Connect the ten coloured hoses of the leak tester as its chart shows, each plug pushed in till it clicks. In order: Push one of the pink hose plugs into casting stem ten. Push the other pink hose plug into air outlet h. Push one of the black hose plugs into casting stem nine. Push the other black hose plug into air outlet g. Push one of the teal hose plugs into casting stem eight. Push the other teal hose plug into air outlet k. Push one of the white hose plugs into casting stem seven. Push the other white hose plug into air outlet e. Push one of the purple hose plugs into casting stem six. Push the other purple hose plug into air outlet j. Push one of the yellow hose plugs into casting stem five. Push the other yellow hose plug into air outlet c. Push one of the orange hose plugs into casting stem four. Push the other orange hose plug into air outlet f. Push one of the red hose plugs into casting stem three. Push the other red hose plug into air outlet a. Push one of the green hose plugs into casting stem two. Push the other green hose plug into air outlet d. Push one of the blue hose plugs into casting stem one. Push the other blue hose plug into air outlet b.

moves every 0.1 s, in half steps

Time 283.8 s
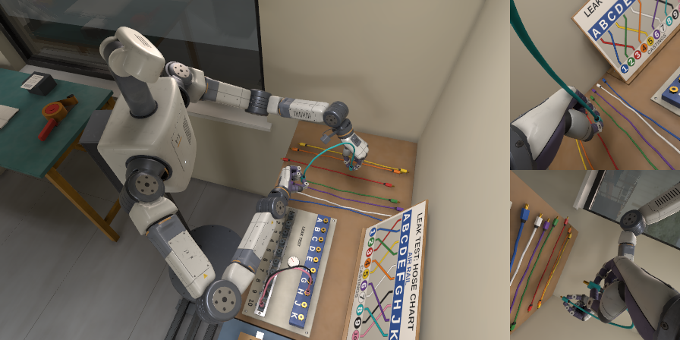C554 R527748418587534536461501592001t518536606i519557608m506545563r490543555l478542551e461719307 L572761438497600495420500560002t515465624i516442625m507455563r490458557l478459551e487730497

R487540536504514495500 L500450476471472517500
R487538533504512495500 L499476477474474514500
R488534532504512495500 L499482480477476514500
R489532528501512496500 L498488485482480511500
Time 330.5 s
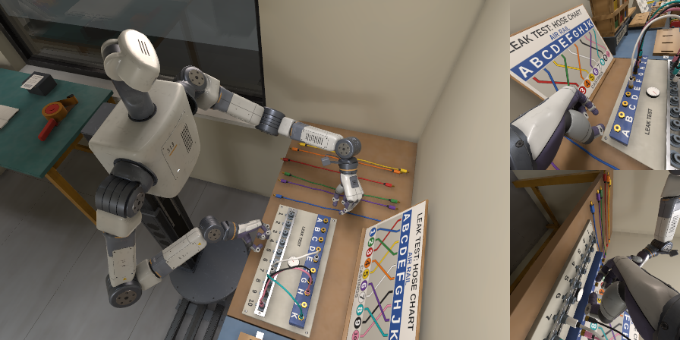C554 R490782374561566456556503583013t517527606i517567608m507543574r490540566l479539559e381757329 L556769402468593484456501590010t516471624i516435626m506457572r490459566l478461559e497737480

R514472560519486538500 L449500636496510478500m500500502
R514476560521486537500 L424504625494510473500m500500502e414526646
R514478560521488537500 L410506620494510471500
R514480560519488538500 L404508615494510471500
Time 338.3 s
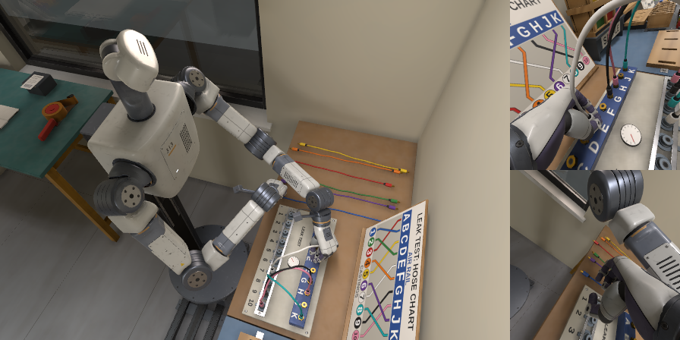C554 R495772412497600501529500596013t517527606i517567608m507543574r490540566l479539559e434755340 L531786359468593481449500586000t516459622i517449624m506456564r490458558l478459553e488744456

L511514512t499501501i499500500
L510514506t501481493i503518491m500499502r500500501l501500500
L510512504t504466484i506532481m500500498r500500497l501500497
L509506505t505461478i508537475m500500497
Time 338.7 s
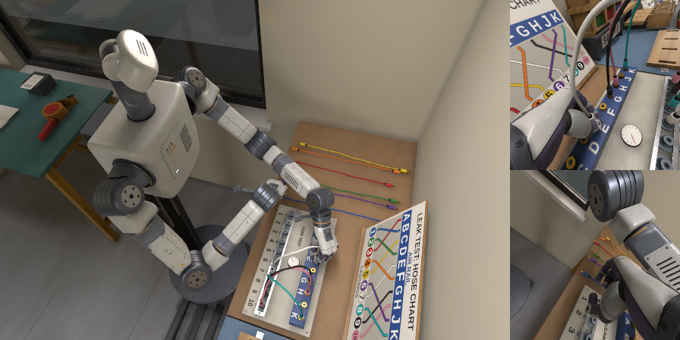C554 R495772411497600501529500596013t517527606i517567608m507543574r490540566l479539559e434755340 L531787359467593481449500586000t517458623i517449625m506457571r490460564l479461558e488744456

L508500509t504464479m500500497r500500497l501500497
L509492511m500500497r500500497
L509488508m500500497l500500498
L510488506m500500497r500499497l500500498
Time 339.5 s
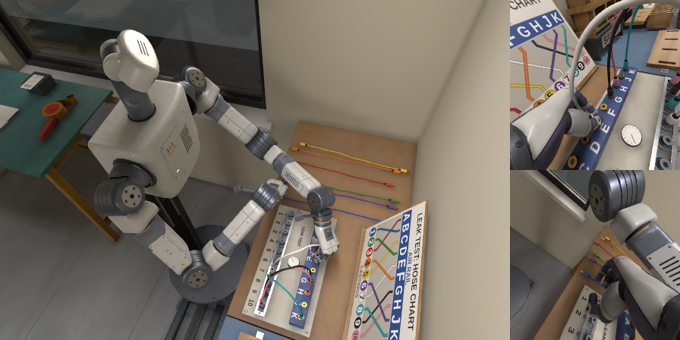C554 R495772412497600501529500596013t517527606i517567608m507543574r490540566l479539559e435755341 L531785359467593482449499586000t520454622i517447625m506456565r490459558l479460553e489743456

Ll500499499
Lt499475486i507532481m500500501r500499500l500499500
Lt496494496i502513493m500499503r500500503l500500502
Lt494513502i499493499m500501505r500503505l500501504
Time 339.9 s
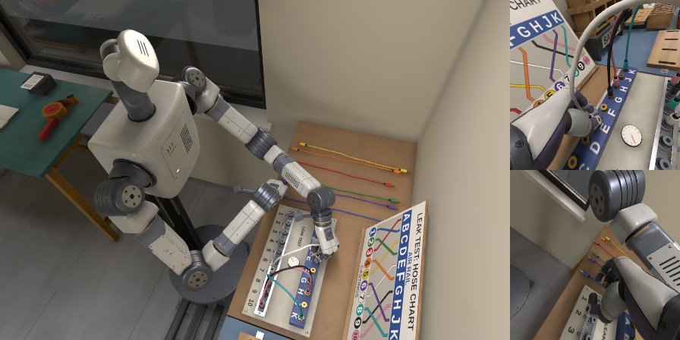C554 R495772411497600501529500596013t517527606i517567608m507543574r490540566l479539559e435755341 L531785359467593481449499586000t521454621i516447625m506455565r490458558l478459552e489743456

Lt494518503i499488500m500501508r500502507
Lm500501508
Li499491501m500500507l501500502
Lm500500503r500500502
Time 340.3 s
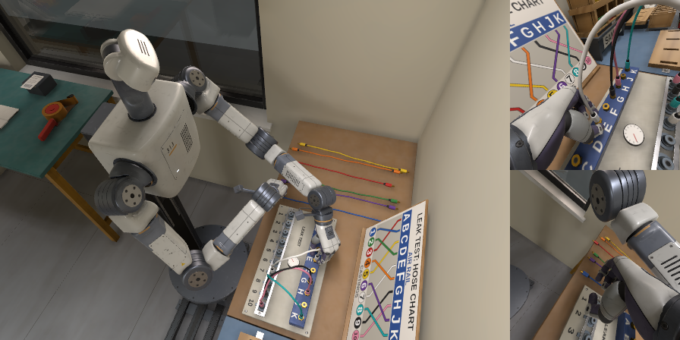C554 R496772412497600501529500596013t517527606i517567608m507543574r490540566l479539559e435755341 L533785360468593481449499586010t515471624i515435625m506456574r490460564l478460556e489743456

Li499500500m499500500
Li500502500m500500499l500500502
hold
hold
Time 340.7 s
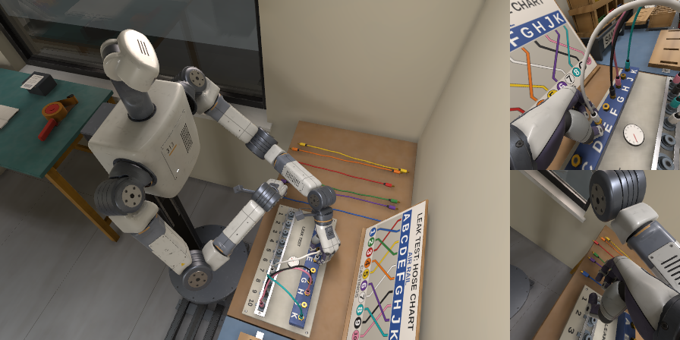C554 R495772412497600501529500596013t517527606i517567608m507543574r490540566l479539559e435755341 L532785360468593481449499586011t515472624i515435625m506456574r490460566l478460559e489743456

Ll500500501
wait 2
L503486497l501501501
L507474495
L508470497498500499500
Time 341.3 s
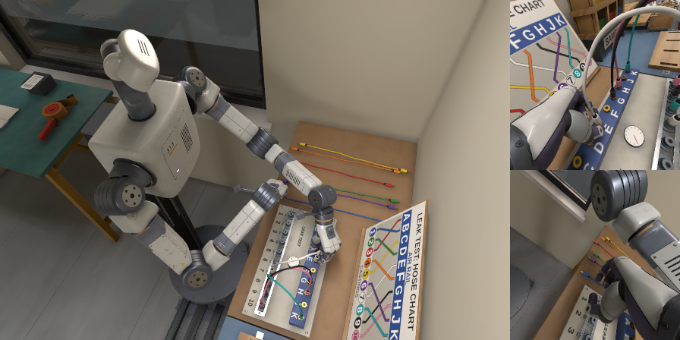C554 R495772412497600501529500596013t517527606i517567608m507543574r490540566l479539559e435755341 L533782359468593481449500586011t515472624i515435625m507456574r490460566l479461560e490742456

L507478498
L504486498
hold
hold
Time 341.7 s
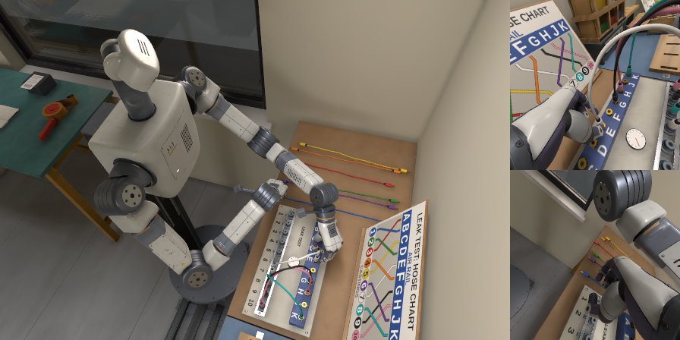C554 R495772412497600501529500596013t517527606i517567608m507543574r490540566l479539559e435755341 L534779359468593481449500586011t515472624i515435625m507456574r490460566l479461560e491741456

hold
Lt500495500i500505500
hold
Lt500495500i500505500
Lt500495500i501506500
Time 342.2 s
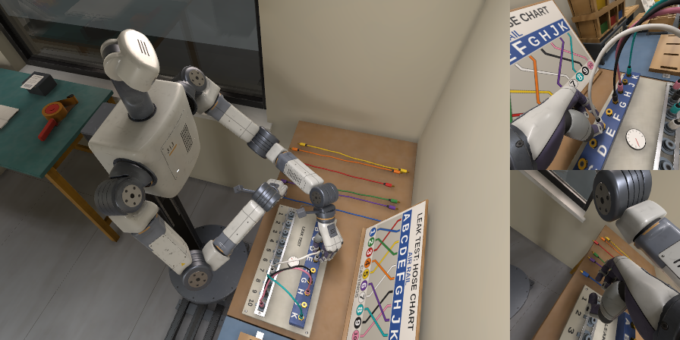C554 R495772412497600501529500596013t517527606i517567608m507543574r490540566l479539559e435755341 L534779359468593481449500586004t515467625i515440626m507456574r490460566l479461560e491741456

Lt500495500i501505500
Lt500499499i500502499
Lt500493497i501508497m500500499r500499499l500500499
Lm500500497r500500498l500500497
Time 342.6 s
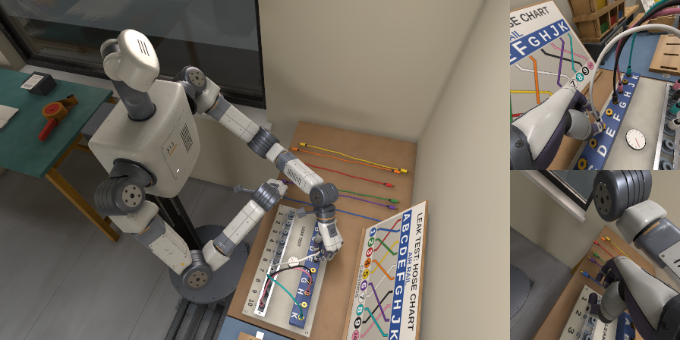C554 R495772412497600501529500596013t517527606i517567608m507543574r490540566l479539559e435755341 L534779359468593481449500586001t515466624i516442625m507456574r490460566l479461560e491741456

Lt501493498r500500497
Li501506498m500500497r500500497
Lm500500497l500499498
Lr500499498
hold
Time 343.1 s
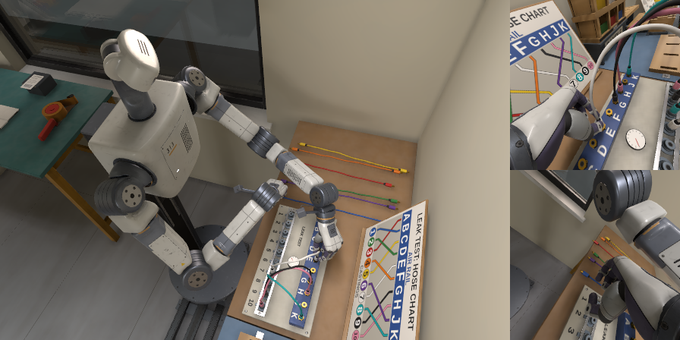C554 R495772412497600501529500596013t517527606i517567608m507543574r490540566l479539559e435755341 L534779359468593481449500586000t515465624i516443625m507456570r490460562l479461556e491741456

L499502502
L497502503
L495504506
L495508506
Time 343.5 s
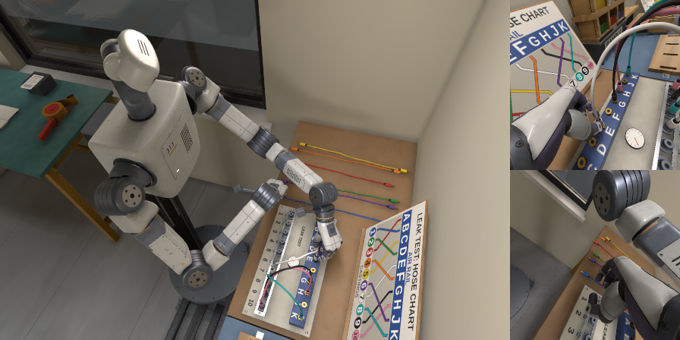C554 R495772412497600501529500596013t517527606i517567608m507543574r490540566l479539559e435755341 L533779359468593481449500586000t516464624i516443625m507456569r490459561l479460556e490742456

L495514503
L496520502
L497524503
L499530504
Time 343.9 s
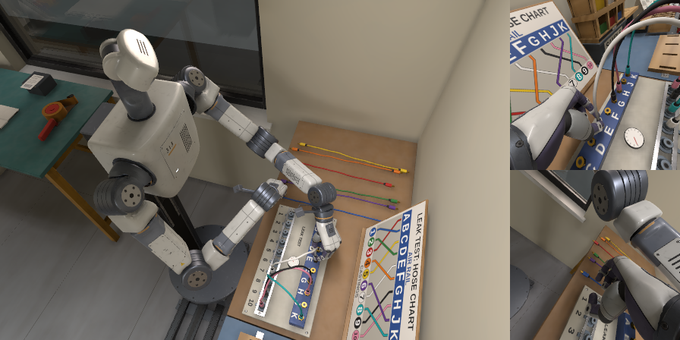C554 R495772412497600501529500596013t517527606i517567608m507543574r490540566l479539559e435755341 L533780359469593480449502586000t517465624i516443625m507456569r490459561l479460556e490742457

L499534504
L496536505
L496522499t499492498i501510497m500500499
L495514503
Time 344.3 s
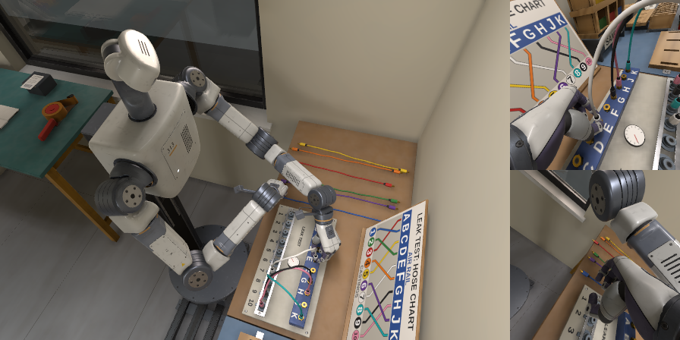C554 R496772412497600501529500596013t517527606i517567608m507543574r490540566l479539559e435755341 L533784360468593480449501586002t516465624i516441626m507456569r490459561l479460556e489743457

L496510507t500490497i502512496m500500498r500499498l500499498
Lt500489497i502513496m500500498
L502510504i503516495m500500498
L500506503t501489496i503517494m500500498r499499498l500500499
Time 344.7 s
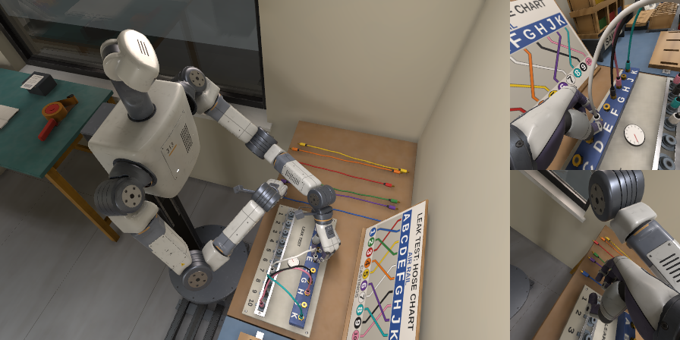C554 R495772412497600501529500596013t517527606i517567608m507543574r490540566l479539559e435755340 L533784360468593480449501586001t516464624i516441626m507456567r490458559l478459554e489744457

L499502502t501487496i503518494m500500498l500500498
L499498502t500485495m500500498r500499498
L500492500i503519493m500500498l500499498
L500488500
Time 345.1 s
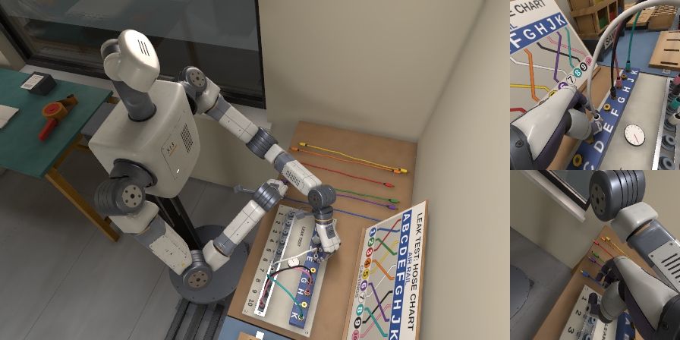C554 R496772412497600501529500596013t517527606i517567608m507543574r490540566l479539559e435755341 L533784360468593481449500586001t515464624i516441626m507456564r490457557l478459552e489743457

L500484500
L500486500t502485494m500499499r499500499
L500492500t502490496i501514495
Lt502494498i500509497
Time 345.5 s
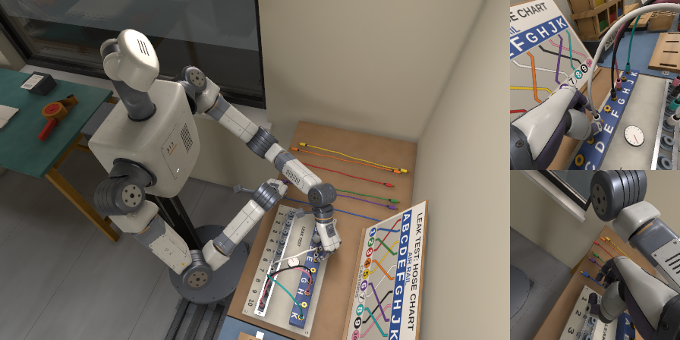C554 R495772412497600501529500596013t517527606i517567608m507543574r490540566l479539559e435755341 L533782360468593481449500586002t516465624i516441626m507455563r489457556l478458551e489743457

Li501509497
hold
hold
hold
hold
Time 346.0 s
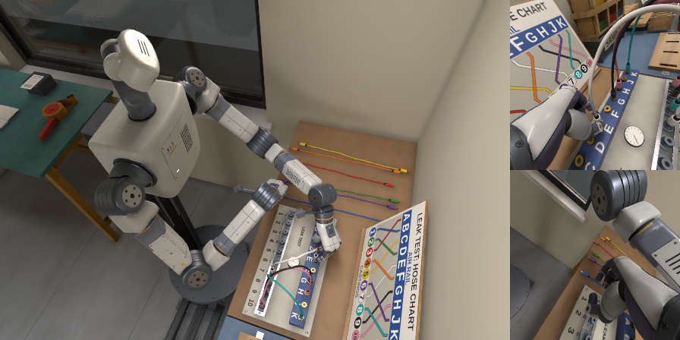C554 R495772412497600501529500596013t517527606i517567608m507543574r490540566l479539559e435755341 L533782360468593481449500586003t517466624i516441626m507455563r489457556l478458551e489743457

hold
hold
hold
hold
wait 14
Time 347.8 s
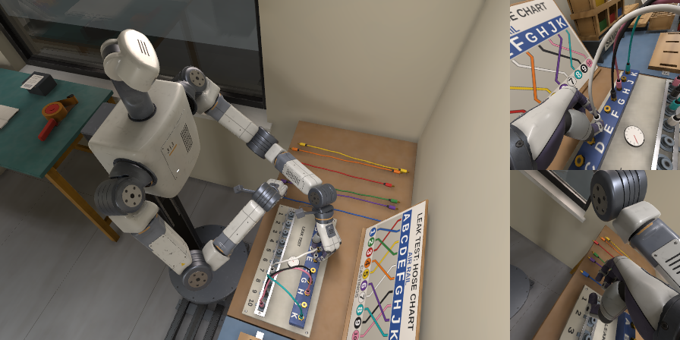C554 R495772412497600501529500596013t517527606i517567608m507543574r490540566l479539559e435755341 L533782360468593481449500586003t517466624i516441626m507455563r489457556l478458551e489743457

hold
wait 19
L501500498497500503500
L503500497496500507500
L503502497
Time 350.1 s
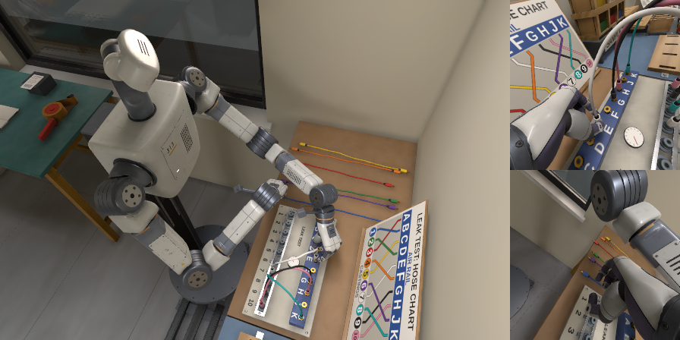C554 R495772412497600501529500596013t517527606i517567608m507543574r490540566l479539559e435755341 L533782359465592479449500586003t517466624i516441626m507455563r489457556l478458551e489743456

L501504498
L502508501
L499508502
L499506502
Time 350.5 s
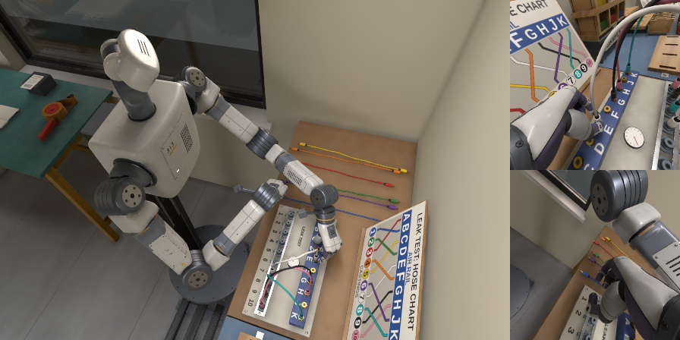C554 R495772412497600501529500596013t517527606i517567608m507543574r490540566l479539559e435755341 L533783359465591479449500586002t517466624i516441626m507455563r489457556l478458551e489743456

hold
Lt499491498
Lt500489497i502511496
Lt500488496i502513495
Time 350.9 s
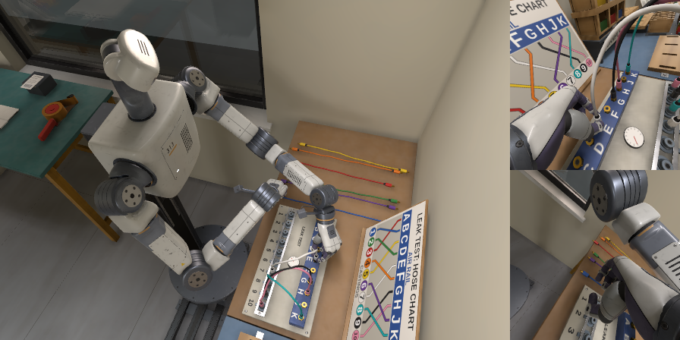C554 R495772412497600501529500596013t517527606i517567608m507543574r490540566l479539559e435755341 L533783359465591479449500586002t517465624i516441626m507455563r489457556l478458551e489743456

Lt501478491i504523490m500501501r500500501l501500501
Lt503465482i507536480
Lt505456473i510544470
Li510544469m500500499r500500499
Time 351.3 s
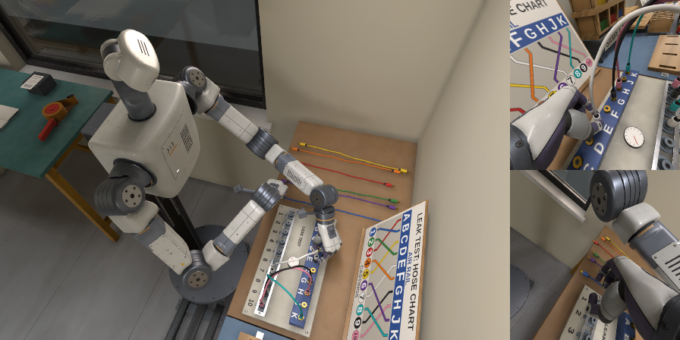C554 R495772412497600501529500596013t517527606i517567608m507543574r490540566l479539559e435755341 L533783359465591479449500586000t517463623i516441626m507456564r490457557l478458552e489743456

Ll500500499
Lt504462478i510544471r500499498
Lt503471485i509541477m500499498r500499498l500499498
Lt501480491i507536482r500499498
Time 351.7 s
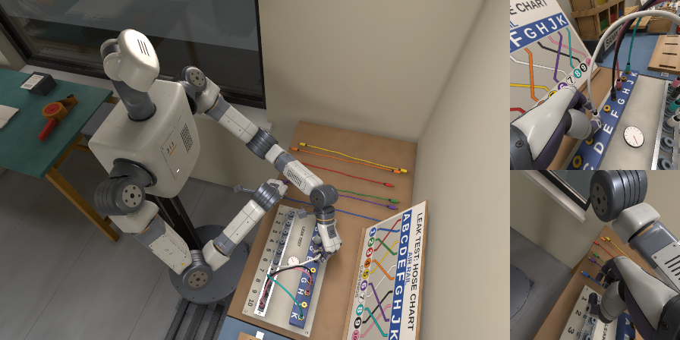C554 R495772412497600501529500596013t517527606i517567608m507543574r490540566l479539559e435755341 L533783359465591479449500586000t518460622i515438626m507455562r490457555l478458550e489743456

Lt500487495i506529488
L497502503t500484494i506530487
L495504506t501475489i506532484m500500501l500501501
L495510506t502468484i507534481r500500501
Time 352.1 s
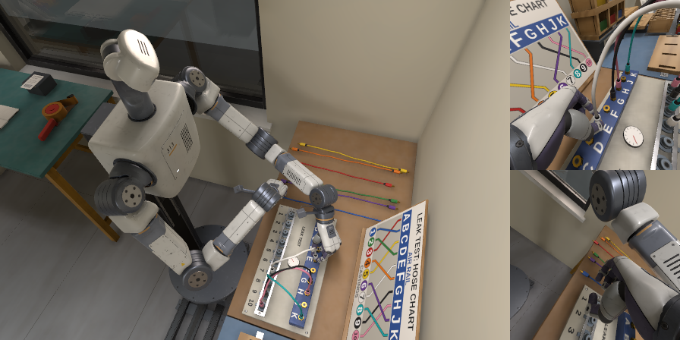C554 R495772412497600501529500596013t517527606i517567608m507543574r490540566l479539559e435755341 L533783360465591479449500586001t516464624i516442625m507455562r490456555l478458550e489743456

L497514503t504463480i508537478
L497518503t505459477i509541474
L497520503t506457473i510544469l501500500
L498522506
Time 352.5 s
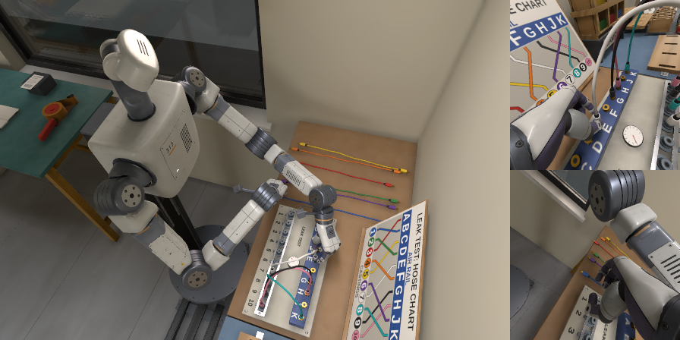C554 R495772412497600501529500596013t517527606i517567608m507543574r490540566l479539559e435755341 L532784360466591479449501586000t516461623i516440626m507454562r490457556l478458551e489743456

L498520506t506459475
L499520504t505462477i511548467
Lt505465479
hold
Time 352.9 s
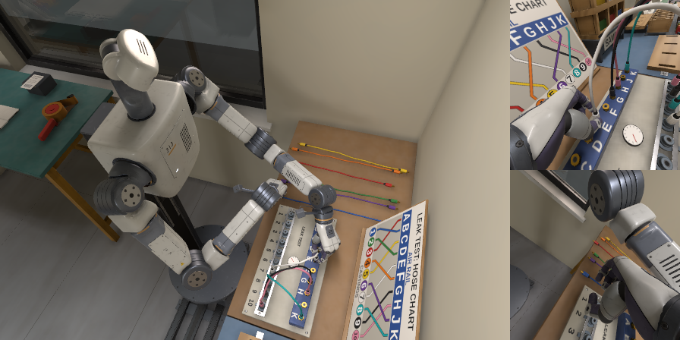C554 R495772412497600501529500596013t517527606i517567608m507543574r490540566l479539559e435755341 L532785360466591478449501586000t517459622i516437625m507454562r490457556l478458551e488744457

hold
Le502498504
L498518506
L496520507
L496524507
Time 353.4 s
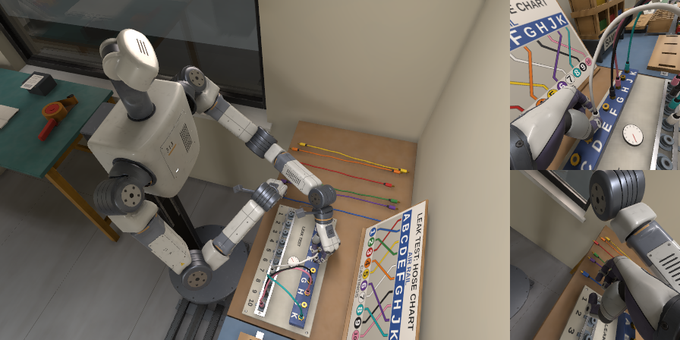C554 R495772412497600501529500596013t517527606i517567608m507543574r490540566l479539559e434755341 L532785360466591478449502586000t517458622i515437625m507454562r490457556l478458551e489743458

L498528509t504466480i512551466
L498530509
L498534509t505463476i511549469
L496536510
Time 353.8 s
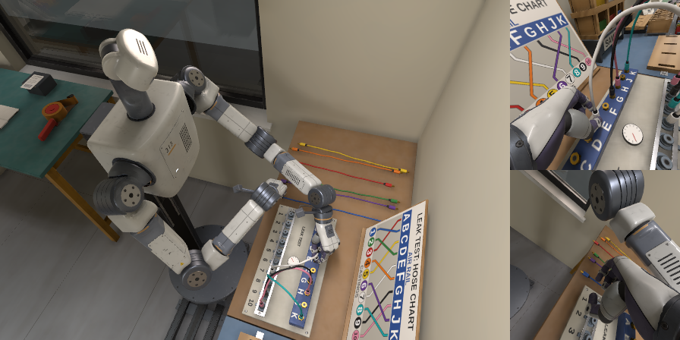C554 R495772412497600501529500596013t517527606i517567608m507543574r490540566l479539559e434755341 L532785360466591477449502586000t518456621i515435626m507454562r490457556l478458551e489744458

L495536509
L498532506t502467478
L500530503
L502530501
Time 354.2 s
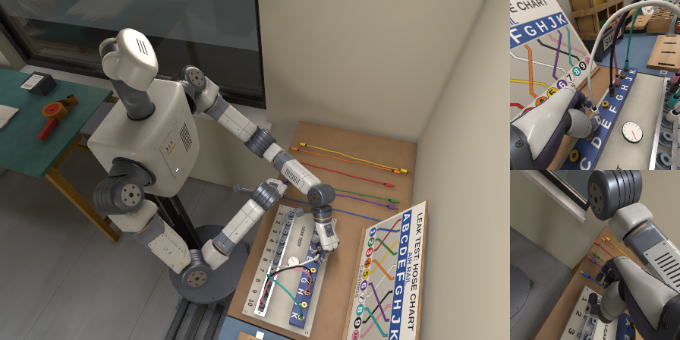C554 R495772412497600500529501596013t517527606i517567608m507543574r490540566l479539559e434755341 L532786361466591477449503586000t520452619i515432626m507454562r490457556l478458551e488744458

L501528498
L503522497
L501516496
L502512494
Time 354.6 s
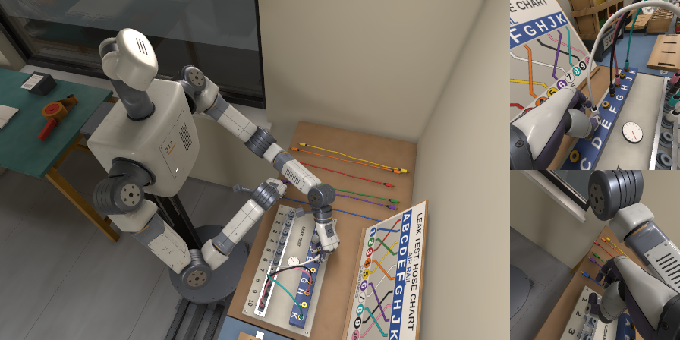C554 R495772412497600500529501596013t517527606i517567608m507543574r490540566l479539559e434755341 L532786361466591478449502586000t520452619i514432626m507454562r490457556l478458551e488744458

L502508494
L502508494
hold
hold
hold
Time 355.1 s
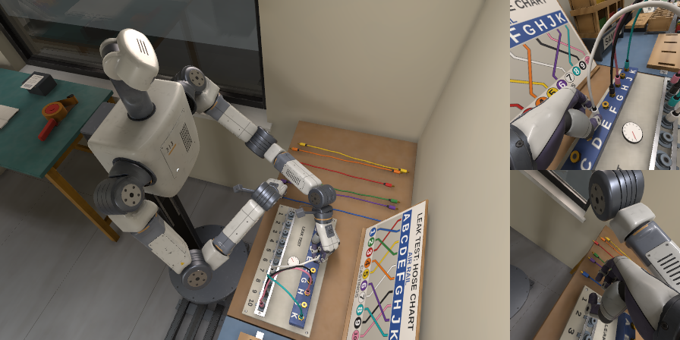C554 R495772412497600500529501596013t517527606i517567608m507543574r490540566l479539559e435755341 L532786361465591479449501586000t520453620i515432626m507454562r490457556l478458551e489744458

L504508493
Lt500475485i510549475
L505508491t500479489i509544480
L505510491t499482491i508541483
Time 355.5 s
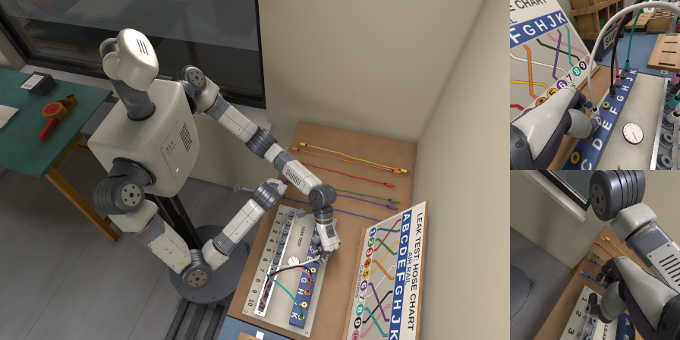C554 R495772412497600500529501596013t517527606i517567608m507543574r490540566l479539559e435755341 L532786361465591479449501586000t520454620i515434626m507454562r490457556l478458551e489743457

L505510491t499483491i507537485
L502512494t498482491i506532487
Lt497481491i505528489
Lt497481492i505526490
Li505525490
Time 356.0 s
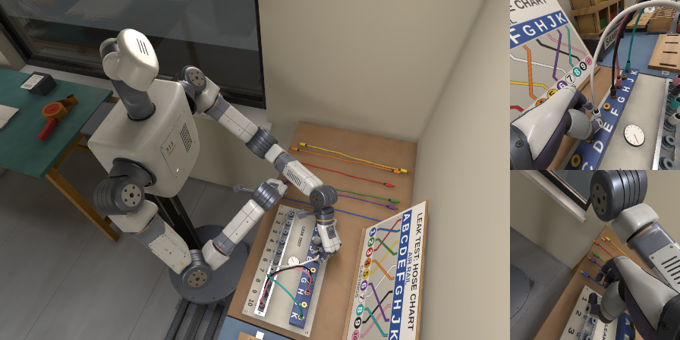C554 R495772412497600500529500596013t517527606i517567608m507543574r490540566l479539559e434755341 L533785360465591479449501586000t521459622i515438626m507455562r490457556l478458551e489743456

Lt497482493i505525491
Li504524491
Lt498490497i500513496
L500504497t502499500i492498500
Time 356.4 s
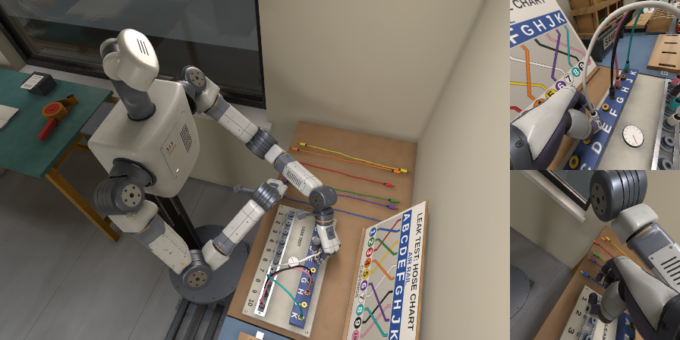C554 R495772412497600501529500596013t517527606i517567608m507543574r490540566l479539559e434755341 L532786359465591479449501586000t518461623i515440626m507455562r490457556l478458551e489743456

L506504502t504501499i499495500
L506500502500500500500t503503499i499494500
L504496501t501503499i499495500
L500494500
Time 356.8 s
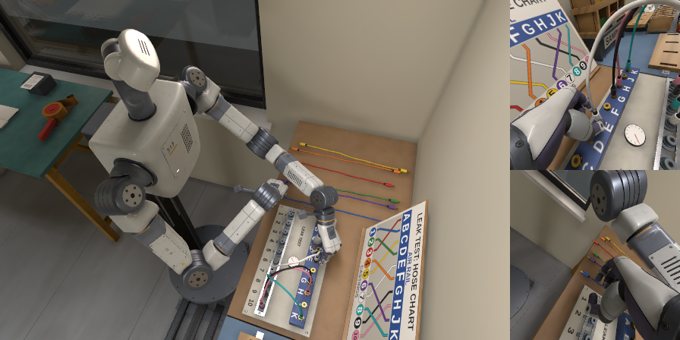C554 R496772412497600501529500596013t517527606i517567608m507543574r490540566l479539559e435755341 L533786360465591479449500586005t522465622i515434626m507454562r490457556l478458551e489743456

L498494499497500497500
L496492499494500495500t498502501m500500502r500501502l500501501
L497490500491500492500t496504501i500501499m500502506r500502506l501502505
L497486500489500491500t495505501m500503506r500501504l500501504
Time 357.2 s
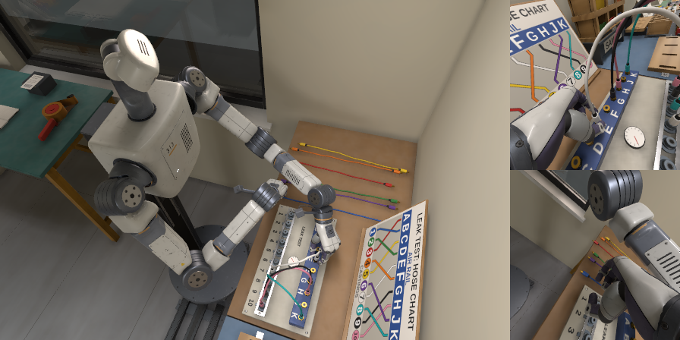C554 R496772412497600501529500596013t517527606i517567608m507543574r490540566l479539559e434755340 L533784359469592475449506586007t519467623i515434626m507456566r490458559l478460554e488744458

L499486502488500489500t496504501i500502499m499500505r500502506l501502504
L499488502489500491500m499499504r500501505l501501505
L500492500492500493500m499499504l501501504
L498496499t499501500i500501500m500500502
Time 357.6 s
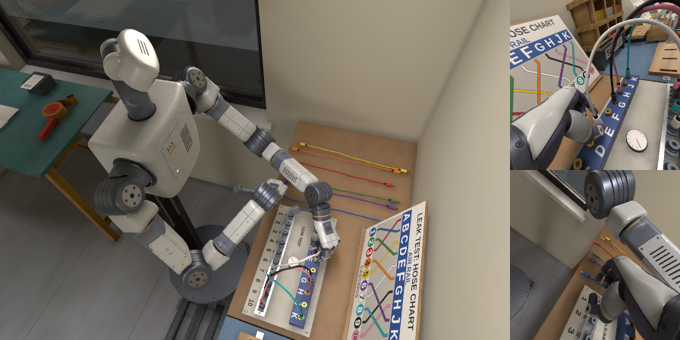C554 R495772412497600501529500596013t517527606i517567608m507543574r490540566l479539559e435755341 L533782359474592470450514585010t516471624i515434625m506456571r490459565l479461559e487746461

Lm500500502r500500501l500500501
Lm500500502
hold
Lt500496500i501505500m500500502
L503500500
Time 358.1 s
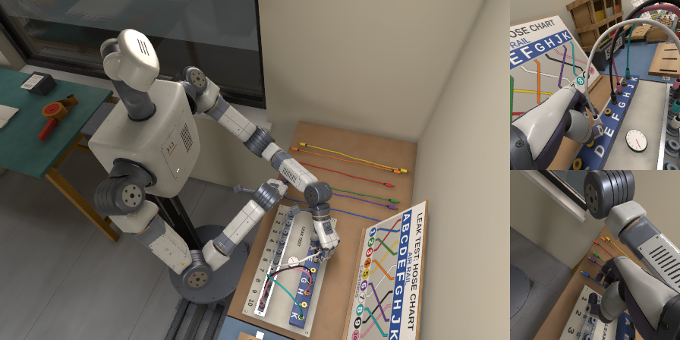C554 R495772412497600501529500596013t517527606i517567608m507543574r490540566l479539559e434755341 L533782359474592470450514585008t515470624i516437626m506456574r490459566l479461559e486746461

L506500500i501505500
Lt500497501i499500500
L502500501
Lt500501500i500501500
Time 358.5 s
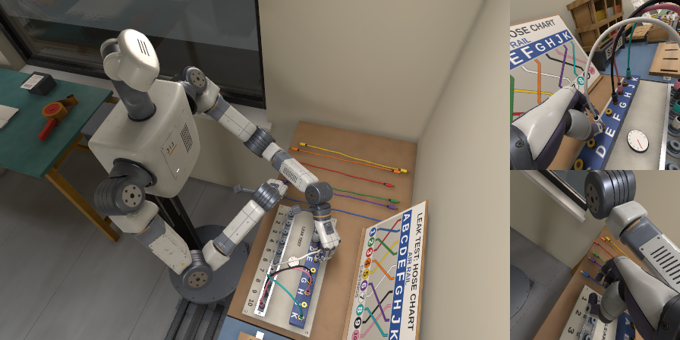C554 R495772412497600501529500596013t517527606i517567608m507543574r490540566l479539559e434755341 L533782359474592470450514585004t516467625i515438626m506456574r490459566l479461559e487746461

Lt500495498i501508498m500500499r500500499l500500499
Lt500492497i502512497m500500497r500500497l501500497
Lt500494498i501508498
Lt500493498i501508498m500500497r500500497l501499497
Lm500500497r500500497l501499497
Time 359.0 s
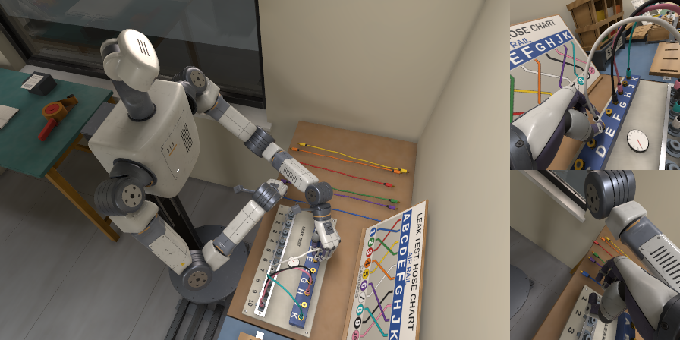C554 R495772412497600501529500596013t517527606i517567608m507543574r490540566l479539559e434755341 L533782359474592470450514585003t516466624i516441625m506456571r490459563l479461556e487746461

Lt500492498m500500497
Lm500500497r500500497l500500498
Li501508497m500500497l500500498
Lt501486495i502514495m500500497r500499497
L497502500t502479492i504520491m500500497l500499499
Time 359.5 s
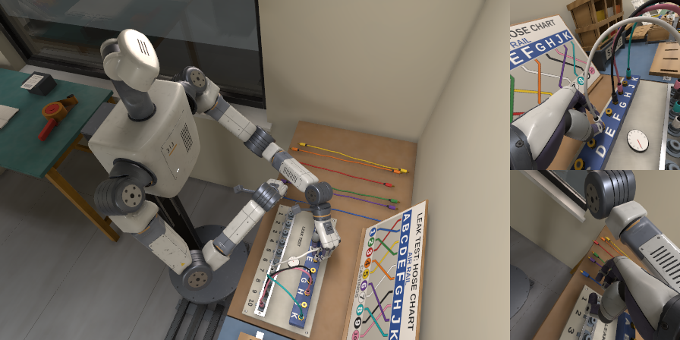C554 R495772412497600501529500596013t517527606i517567608m507543574r490540566l479539559e434755341 L533782359474592470450514585002t515466624i516442625m506456567r490459559l479460553e487746461

Lt502477491i504521491m500500497l500499499
L497502500t502477491i504523490r500499498
Lm500499498l500499499
L498502499t504485495i500516494m500499498
